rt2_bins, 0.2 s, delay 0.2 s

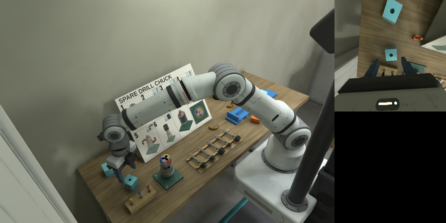R 359 574 990, 0 1 -100, 37 -93 0, 62. Base. Camera -199 753 1690, 65 -45 -61, -63 -77 -9

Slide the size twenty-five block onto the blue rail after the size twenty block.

0 129 128 113 128 128 128 112 128 128 128
